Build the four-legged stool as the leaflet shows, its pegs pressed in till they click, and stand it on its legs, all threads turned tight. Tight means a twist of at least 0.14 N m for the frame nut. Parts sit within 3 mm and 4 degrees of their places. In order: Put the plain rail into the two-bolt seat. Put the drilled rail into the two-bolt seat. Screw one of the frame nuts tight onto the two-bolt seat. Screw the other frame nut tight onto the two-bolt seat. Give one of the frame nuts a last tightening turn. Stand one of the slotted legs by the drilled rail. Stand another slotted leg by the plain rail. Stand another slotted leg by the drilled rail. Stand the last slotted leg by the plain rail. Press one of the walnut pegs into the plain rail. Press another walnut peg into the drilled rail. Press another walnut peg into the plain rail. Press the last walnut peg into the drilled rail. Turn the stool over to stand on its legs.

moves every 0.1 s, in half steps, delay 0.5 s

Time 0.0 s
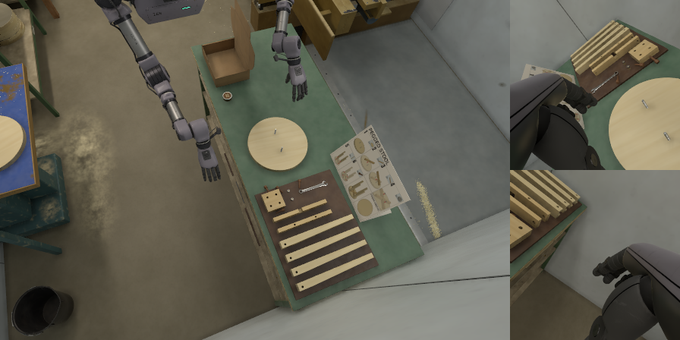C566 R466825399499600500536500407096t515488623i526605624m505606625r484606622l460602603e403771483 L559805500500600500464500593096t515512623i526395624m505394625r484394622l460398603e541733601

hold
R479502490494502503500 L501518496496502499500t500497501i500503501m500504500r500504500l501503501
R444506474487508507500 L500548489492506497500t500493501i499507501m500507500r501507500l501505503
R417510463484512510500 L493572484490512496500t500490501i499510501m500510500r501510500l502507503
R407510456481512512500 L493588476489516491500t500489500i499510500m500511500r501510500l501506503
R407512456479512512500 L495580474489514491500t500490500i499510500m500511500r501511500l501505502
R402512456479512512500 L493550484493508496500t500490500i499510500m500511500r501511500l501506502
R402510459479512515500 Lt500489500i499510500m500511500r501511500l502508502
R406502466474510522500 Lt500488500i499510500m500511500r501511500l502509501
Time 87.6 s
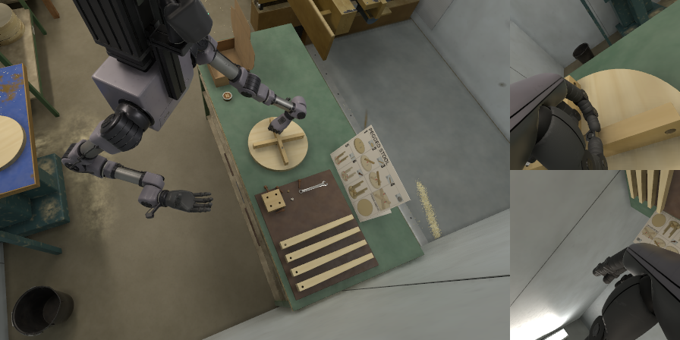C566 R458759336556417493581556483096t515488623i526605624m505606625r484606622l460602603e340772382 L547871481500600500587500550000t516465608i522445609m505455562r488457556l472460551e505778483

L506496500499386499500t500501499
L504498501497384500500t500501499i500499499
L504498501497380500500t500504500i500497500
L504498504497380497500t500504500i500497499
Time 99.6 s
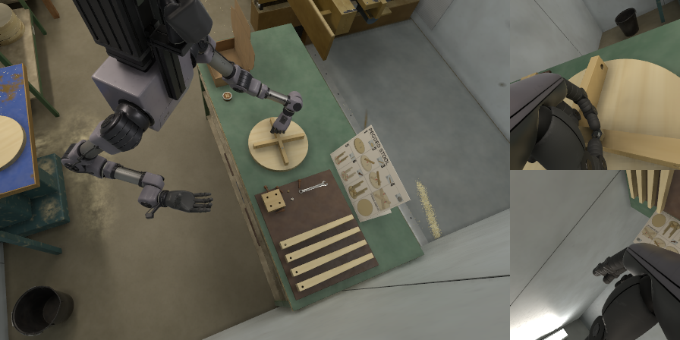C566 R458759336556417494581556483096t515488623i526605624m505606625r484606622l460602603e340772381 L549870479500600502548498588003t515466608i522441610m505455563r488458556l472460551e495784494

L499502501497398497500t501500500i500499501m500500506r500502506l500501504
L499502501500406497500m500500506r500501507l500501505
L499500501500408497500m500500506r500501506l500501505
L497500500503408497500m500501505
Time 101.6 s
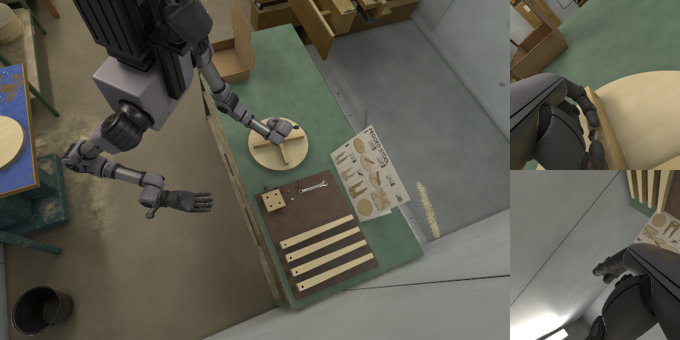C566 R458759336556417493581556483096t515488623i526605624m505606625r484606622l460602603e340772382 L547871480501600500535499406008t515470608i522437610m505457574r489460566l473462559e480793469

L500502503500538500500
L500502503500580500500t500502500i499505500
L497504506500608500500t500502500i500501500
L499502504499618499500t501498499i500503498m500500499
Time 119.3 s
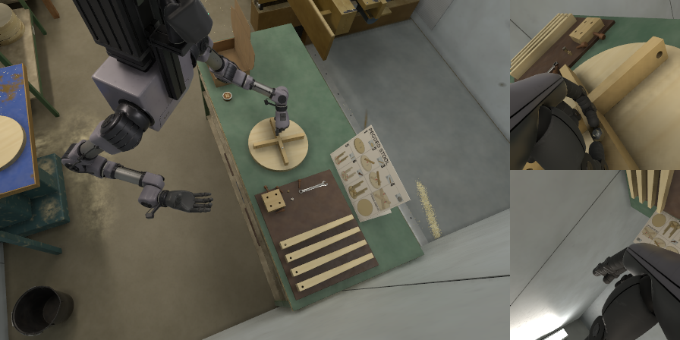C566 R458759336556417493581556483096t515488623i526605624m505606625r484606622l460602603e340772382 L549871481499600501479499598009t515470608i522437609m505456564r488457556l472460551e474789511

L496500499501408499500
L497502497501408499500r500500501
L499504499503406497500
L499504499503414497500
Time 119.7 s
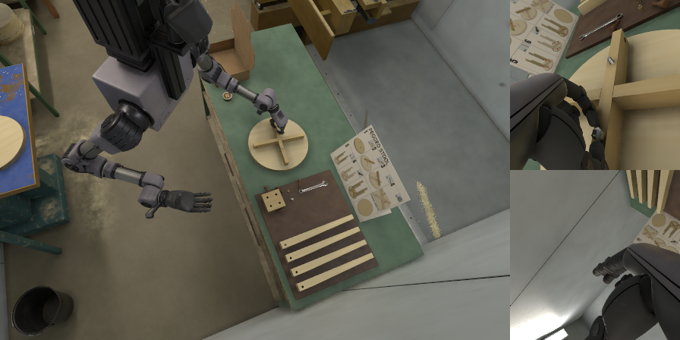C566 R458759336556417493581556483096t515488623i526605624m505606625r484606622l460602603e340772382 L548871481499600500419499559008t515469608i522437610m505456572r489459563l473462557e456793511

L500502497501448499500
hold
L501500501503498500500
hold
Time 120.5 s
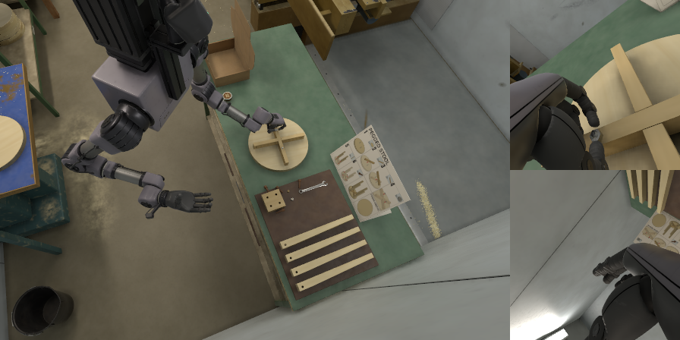C566 R458759336556417493581556483096t515488623i526605624m505606625r484606622l460602603e340772382 L548871481500600499411500453008t515469609i522437610m505456574r489460566l473462559e450798489

Lt500500499i500501499
Lt501492495i499509494m500500499r500500498l500500499
Lt503483491i499516489m500500497r500500497l500500497
L500500500500506500500t504477488i499520486
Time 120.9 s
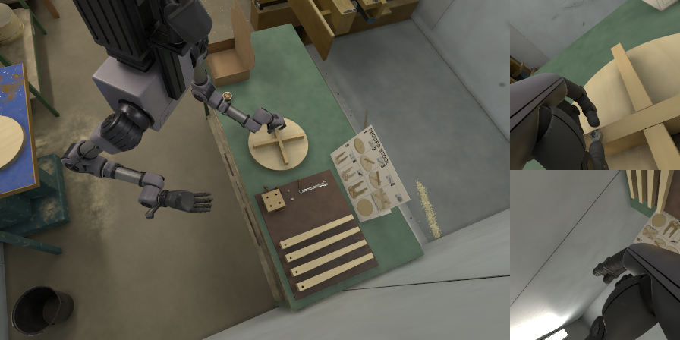C566 R458759336556417493581556483096t515488623i526605624m505606625r484606622l460602603e340772382 L548872481500600500411500453007t515469609i522438610m505456574r489460566l473462559e450799489

L501500501500534500500m500500497r500500497
L503500500500562500500i499521486m500500497r500500497l500500498
L503500500500572500500m500500497l500500498
L503500500500572500500i499517489m500500497r500500497l500500498
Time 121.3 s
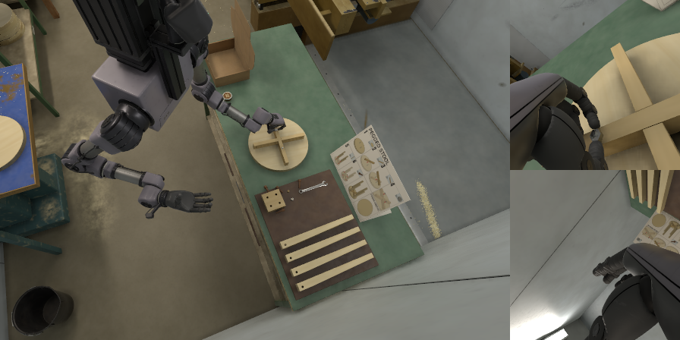C566 R458759336556417493581556483096t515488623i526605624m505606625r484606622l460602603e340772382 L548872481500600500411500453006t515469609i522440610m505456573r489460565l473462559e450799489

L503500500499566499500m500500497l500499498
L503500500499558499500
L503502500500550500500m500500497r500499497l500499498
L503502500500544500500
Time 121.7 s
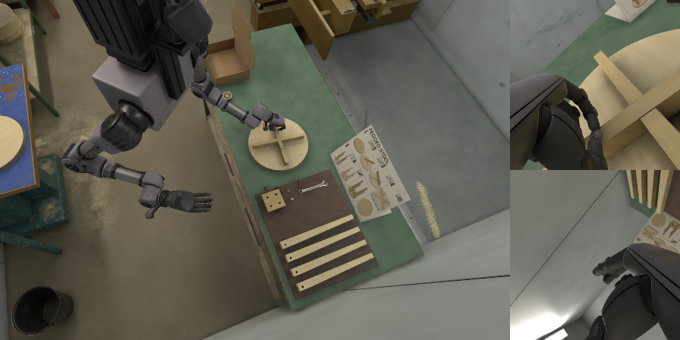C566 R458759336556417493581556483096t515488623i526605624m505606625r484606622l460602603e340772382 L548872481500600500401500483001t515465607i522444608m505456569r489460561l473462555e449798493

L503502500499536501500
L503502500499532501500m500499498r500499499l500499499
L503502500500528500500
L503502500500524500500
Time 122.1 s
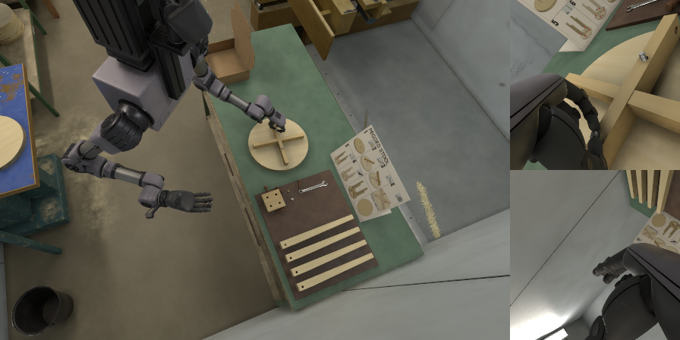C566 R458759336556417493581556483096t515488623i526605624m505606625r484606622l460602603e340772382 L548871481500600500405500530000t515465608i522443608m505456566r489460559l473462553e450796503

hold
hold
L503502500500506500500
L503502500500526500500
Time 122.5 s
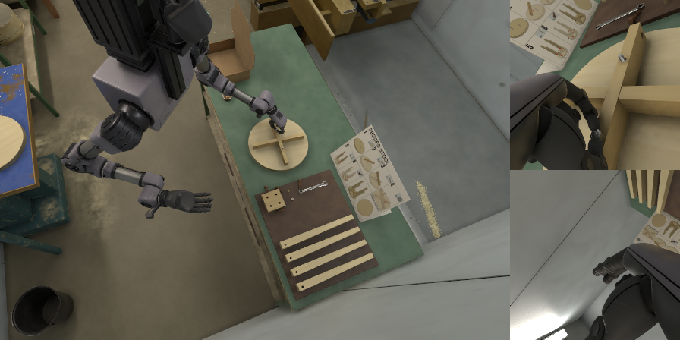C566 R458759336556417493581556483096t515488623i526605624m505606625r484606622l460602603e340772382 L548871481500600500416500554001t516465608i522443609m505456563r488458556l472461552e455794509

L503502500500550500500
L503502500500560500500
L501502499500562500500
L501502499500560500500
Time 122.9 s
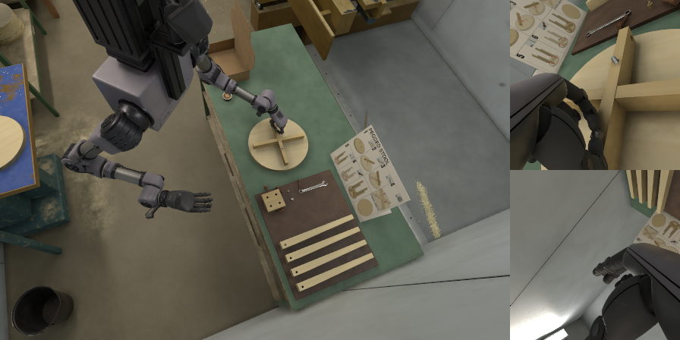C566 R458759336556417493581556483096t515488623i526605624m505606625r484606622l460602603e340772382 L548871481500600500421500561001t516465608i522443609m505455562r488458556l472460551e457793511

L501502499501556501500
L501502499501552501500
L501502499499544501500
L501502499499536501500
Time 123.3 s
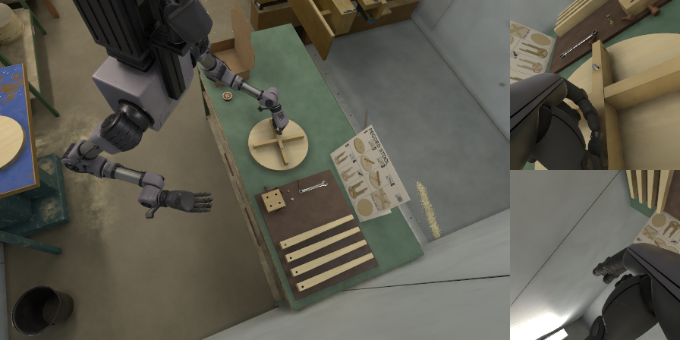C566 R458759336556417493581556483096t515488623i526605624m505606625r484606622l460602603e340772382 L549871480500600500448500585001t516465608i522443609m505455562r488458556l472460551e464791513

L501502499500532500500
L501502499500528500500
L501502499500524500500
L503502500501514501500
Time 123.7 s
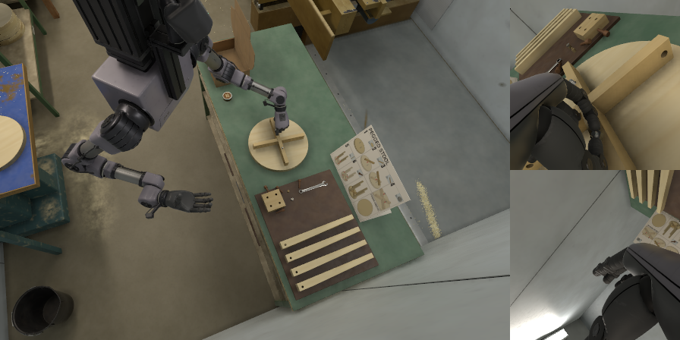C566 R458759336556417493581556483096t515488623i526605624m505606625r484606622l460602603e340772382 L549871480500600500486500599001t516465608i522443609m505455562r488458556l472460551e475789511

hold
hold
Lt502485492i499514492r500499500
Lt501495498i500505498
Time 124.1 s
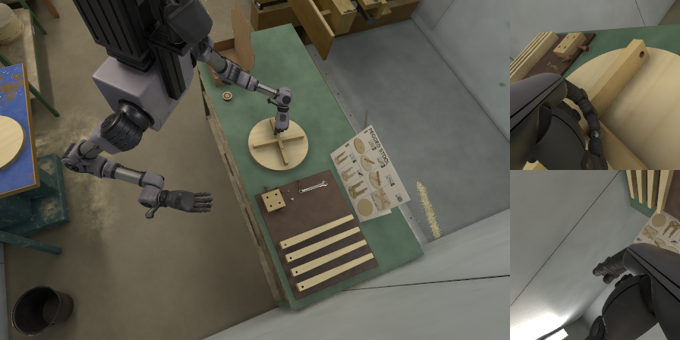C566 R458759336556417493581556483096t515488623i526605624m505606625r484606622l460602603e340772382 L548871480500600499509501600001t516465608i522443609m505455562r488458556l472460551e482788507

Lt500501500i500500501r500501500
Li500499500r500501500
Lt500501500
Lt500501500i500499500
L500500500t500504500i501497500
hold
Li500497500
Lt500501500m500501503r500501502l500501502
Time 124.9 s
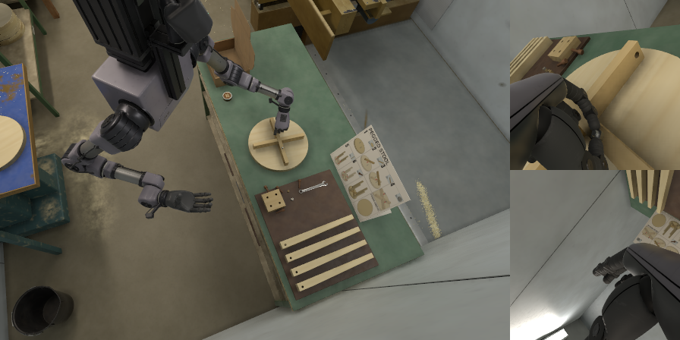C566 R458759336556417493581556483096t515488623i526605624m505606625r484606622l460602603e340772382 L549872480499600500513500599003t516466608i522442609m505455562r488458556l472460551e484787505

L500500500500494500500t500499500
L500498503501462499500r500500502
L499496504501426499500m500500504r500500503l500501503
L496498504500410500500m500500506r500501505l500501504
L499500501499406499500t500501500m500500506r500501506l500501505
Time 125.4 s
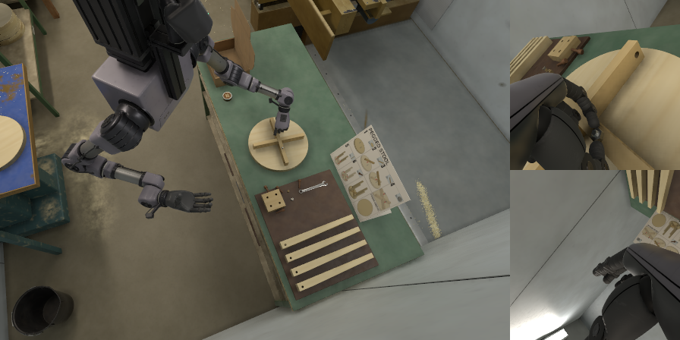C566 R458759336556417493581556483096t515488623i526605624m505606625r484606622l460602603e340772382 L549872480499600500513500599008t516470608i522439609m505455562r488458556l472460551e484787505

L499500501499402499500t500501501m500500505
L496500501499404499500m500500503r500500503l500500502
L497500500500406497500m500500502l500500501
L499500499501408496500
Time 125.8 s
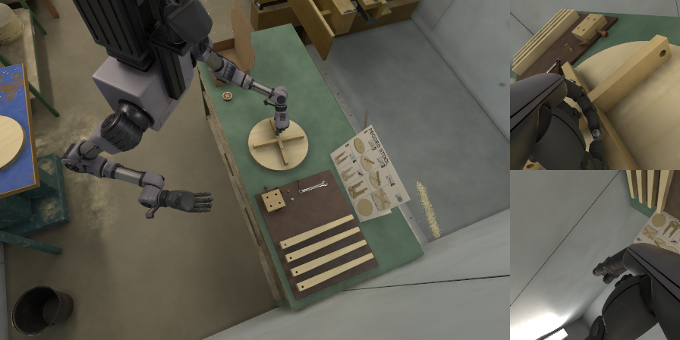C566 R458759336556417493581556483096t515488623i526605624m505606625r484606622l460602603e340772382 L549871481499600501476499597007t516469608i522438609m505456567r488459560l473462555e475789511

L499500499503408497500
L496500499501408499500
L497502497501406499500
L497504497503406497500
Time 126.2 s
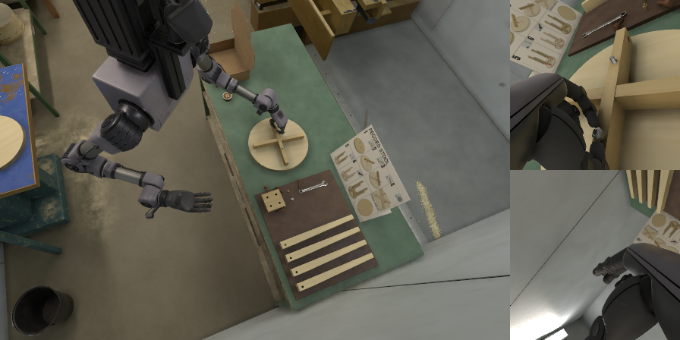C566 R458759336556417493581556483096t515488623i526605624m505606625r484606622l460602603e340772382 L548871481498600500417499556008t516470609i522438609m505457573r489460565l473462559e458792512

L500502497503436497500
L501500499
hold
hold
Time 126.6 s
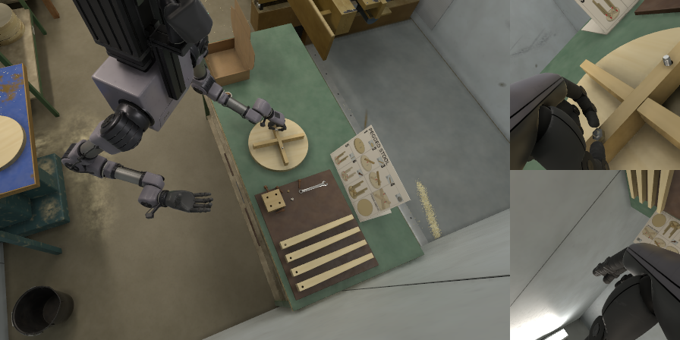C566 R458759336556417493581556483096t515488623i526605624m505606625r484606622l460602603e340772382 L548871481499600499400499499008t516470609i522438609m505457574r489460566l473462559e449797499

Lt500498500
Lt500495500i500504501
Lt500499500
Li500505500
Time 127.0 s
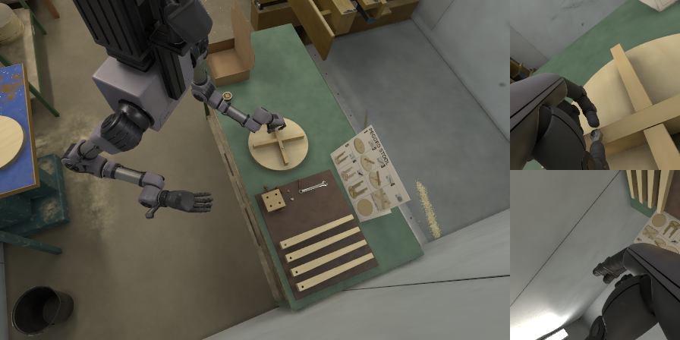C566 R458759336556417493581556483096t515488623i526605624m505606625r484606622l460602603e340772382 L548872481500600500411500454008t516470609i522438609m505457574r489460566l473463559e450798489

Lt501494497i500505497
Lt501494497i500503497m500500498r500500498l500500499
Lt501493497i500503498l500500498
L501500501500524500500i500503499m500500497
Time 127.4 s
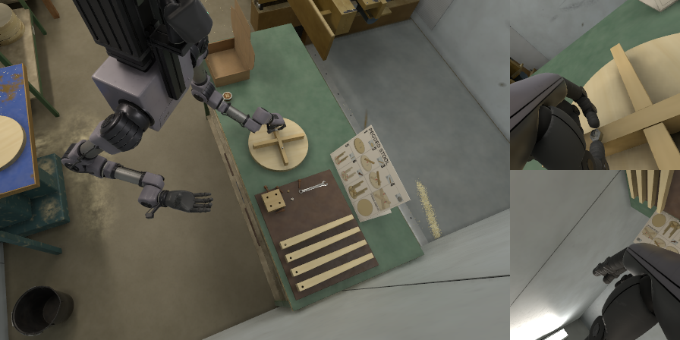C566 R458759336556417493581556483096t515488623i526605624m505606625r484606622l460602603e340772382 L547872481500600500411500454005t516468609i522439610m505457574r489460566l473462559e450799489

L504500501500554500500t500494498i499504498r500499498l500499498
L503500503500570500500i500505498m500500498
L504500501500572500500t500496499i500503499
L503500500500566500500
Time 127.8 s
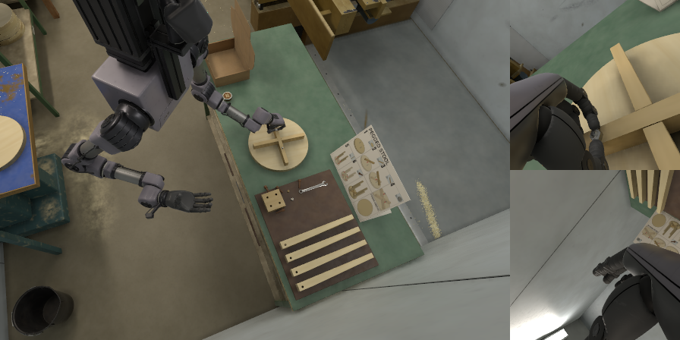C566 R458759336556417493581556483096t515488623i526605624m505606625r484606622l460602603e340772382 L547872481500600500411500454003t516468608i522442609m505456573r489460565l473462559e450799489

L503500500499562499500t500496499i500504498
L503500500497552500500t500495499
L501500501499544501500t500494498i499505497
L503500500500538500500t500493498i499506497m500500499r500500499l500500499
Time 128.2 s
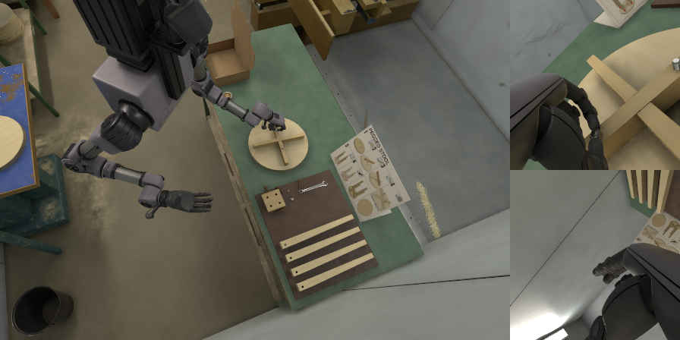C566 R458759336556417493581556483096t515488623i526605624m505606625r484606622l460602603e340772382 L548872481500600500400500493001t516466608i522443608m505456570r489459562l473462556e448798496

L503500500500534500500i499507497
L501500501499530501500t500492497i499507496
L501500501499526501500i500508496m500500499r500500499
L501500501500516500500t501490496i499509495l500500499
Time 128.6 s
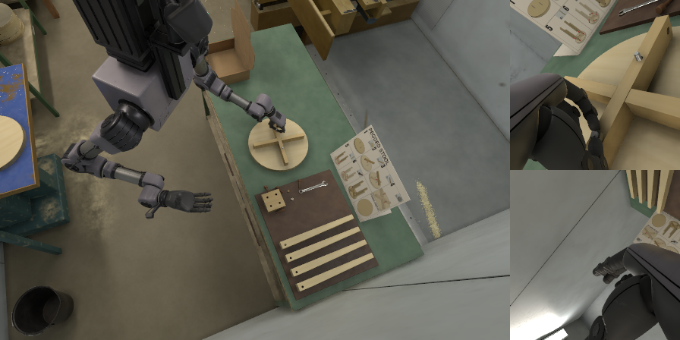C566 R458759336556417493581556483096t515488623i526605624m505606625r484606622l460602603e340772382 L548872481500600500406500535001t516466608i522443609m505456570r489459562l473462556e451795504

hold
Lt501489496i499510494m500500499r500500499
hold
L501500501500502500500t501488495i499512493
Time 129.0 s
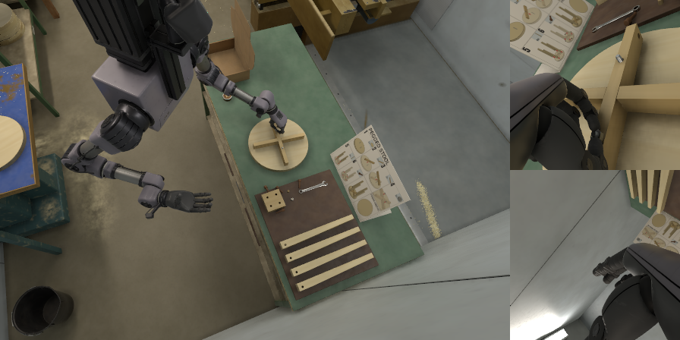C566 R458759336556417493581556483096t515488623i526605624m505606625r484606622l460602603e340772382 L548871481500600500418500557001t516466608i522443609m505456569r489459561l473462555e455793509

L501502499500522500500
L501502499500546500500t502487494i499513492m500499499r500499499l500499499
L501502499500560500500
L501502499500564500500t502485493i499514491m500500499
L501502499499562501500
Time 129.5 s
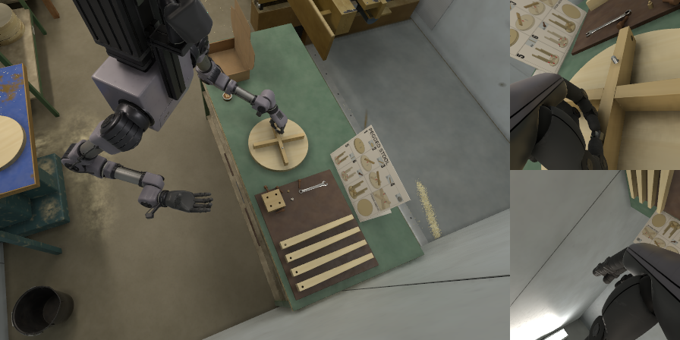C566 R458759336556417493581556483096t515488623i526605624m505606625r484606622l460602603e340772382 L548871481500600500420500560001t516465608i522443609m505456568r488459560l473462555e456793511

L501502499499560501500t502484492i499515490m500500499r500500499l500500499
L500502497500554500500
L500502497501546501500t501483492i499517489m500500499
L499502499500538503500t501482491i499518488m500500499r500500499l500500499
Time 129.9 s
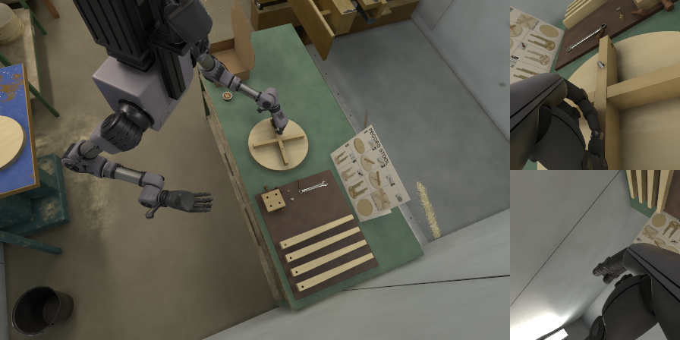C566 R458759336556417493581556483096t515488623i526605624m505606625r484606622l460602603e340772382 L549871480501600500440500580001t516466608i522443609m505456567r488458559l473461554e463791513

L499502499499532501500
L499502499500530500500t501481490i498519487m500500499
L499502499500526500500
L497502500501516501500t502479489i498520485m500499499r500499499l500499499
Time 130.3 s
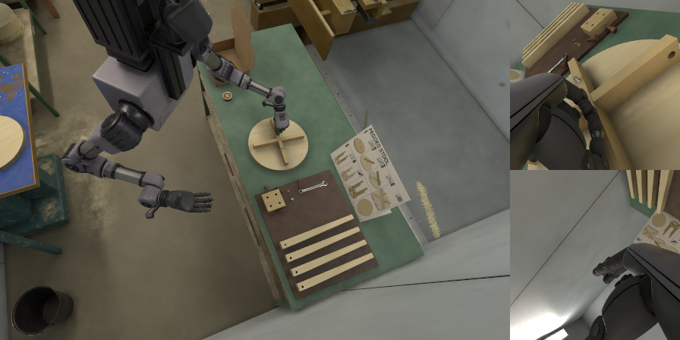C566 R458759336556417493581556483096t515488623i526605624m505606625r484606622l460602603e340772382 L549871480501600500480500598002t517466608i522443609m505456566r488458558l472461553e474789511

hold
Lt503478488m500499499
L496502501499502501500
hold
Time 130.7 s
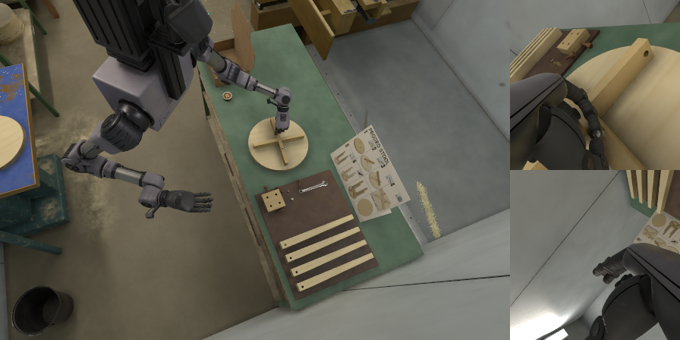C566 R458759336556417493581556483096t515488623i526605624m505606625r484606622l460602603e340772382 L549871480501600500505500600002t516466609i522442610m505456565r488458557l472461552e481788507

hold
Lt503481490i499518487r500500499
Lt501492496i499508495
Lt500501500i500500501r500500501
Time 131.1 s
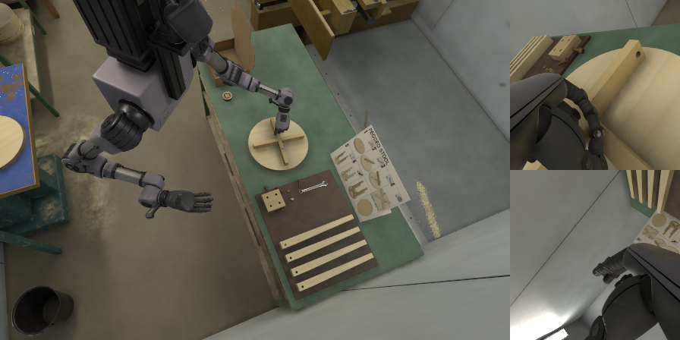C566 R458759336556417493581556483096t515488623i526605624m505606625r484606622l460602603e340772382 L549871479500600500512500599002t515466609i522443610m505455564r488457557l472460551e483788505

Li500499500r500500501
Lt500501500
Lt500501500i500498500
Lt500503500i500497500
Lt501505500i501496500
hold
Lt501504501i500497500
L501500499501498499500
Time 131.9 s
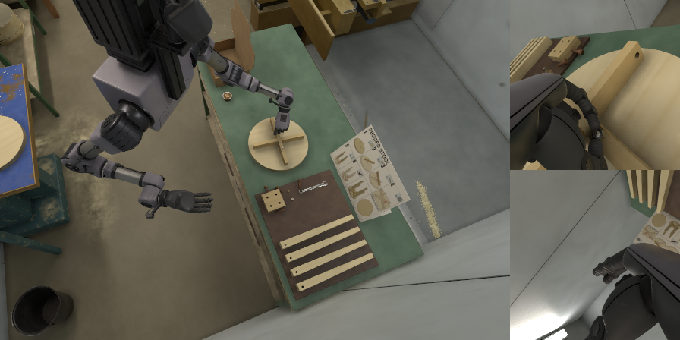C566 R458759336556417493581556483096t515488623i526605624m505606625r484606622l460602603e340772382 L549871480500600500513500599004t515467609i522441610m505455563r488457557l472460551e484787505

L501498501501468499500
L501498504500432500500i500501500
L497500506500418500500t499499500i500501500m500501503r500501502l500501502
L499502501499420499500t499498500m500501504r500501503l500501503
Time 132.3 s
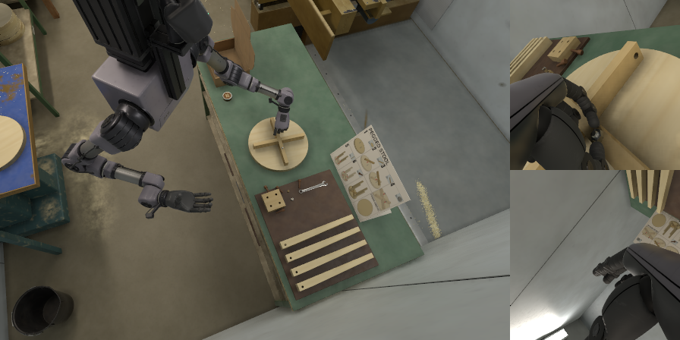C566 R458759336556417493581556483096t515488623i526605624m505606625r484606622l460602603e340772382 L549871480500600500513500599009t516471608i522438610m505455563r488457557l472460551e484788505

L499502499497446497500r500501503
Lt500498500m500500503r500501502l500501502
hold
L501502499
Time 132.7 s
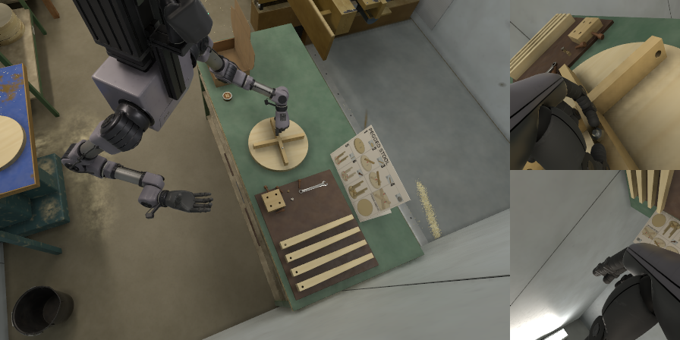C566 R458759336556417493581556483096t515488623i526605624m505606625r484606622l460602603e340772382 L549871481499600501481499598012t516473609i522437610m505455563r488457557l472460551e477789510

Li500501500m500501506r500501506l500501505
Lt500496500i499504500
Li499505500
Lt500496500i499505500
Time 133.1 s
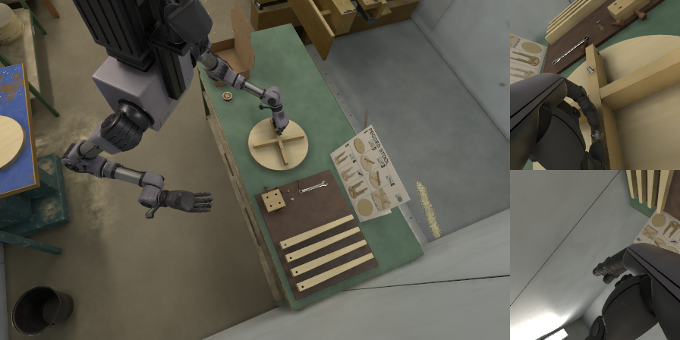C566 R458759336556417493581556483096t515488623i526605624m505606625r484606622l460602603e340772382 L549871481500600500451500587009t515470609i522437610m505456568r488459560l473461554e466790514

Lt500497500i499505500
Lt501500499i500502499
Lt501491495i499509494m500500498r500500498l500500498
Lt503483491i499515489m500500497r500500497
Lt503480489i499518487m500500497l500500497
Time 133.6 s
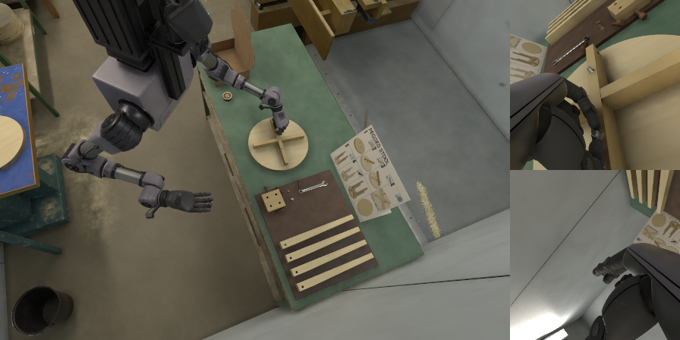C566 R458759336556417493581556483096t515488623i526605624m505606625r484606622l460602603e340772382 L549871480500600500451500587004t515467608i522441610m505457574r489460566l473462559e466790514

L500500500500522500500m500500497r500500497
L500500497501550501500t504479489i499520486m500500497r500500497l500500498
L500500497501562501500m500500497l500500498
L499500496500560500500m500500497r500500497l500500498
L497502497499552501500
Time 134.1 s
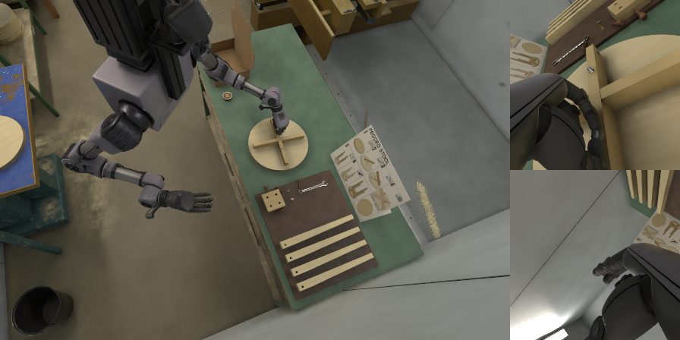C566 R458759336556417493581556483096t515488623i526605624m505606625r484606622l460602603e340772382 L549872480500600500451500587001t515466608i522443609m505457573r489460564l473462558e466790513

L496502499499544501500m500500497r500499497l500499498
L496502499500538500500
L496502499501534501500t502479488m500500497r500499498l500499498
L496502499501528501500
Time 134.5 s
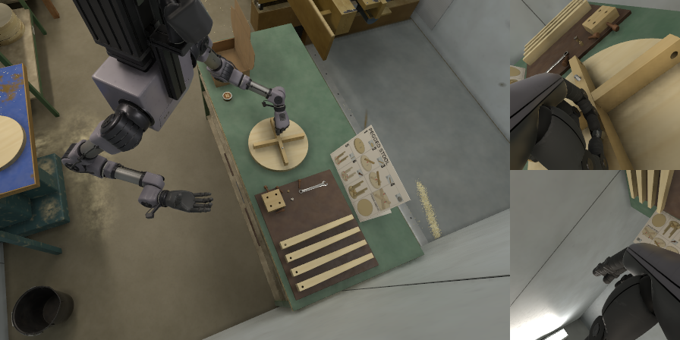C566 R458759336556417493581556483096t515488623i526605624m505606625r484606622l460602603e340772382 L549871480500600500479500598001t516465608i522443609m505456569r489460561l473462555e474789511

L497502500500526500500
L496502501500516500500m500499499r500499499l500499499
L496502501500506500500
hold
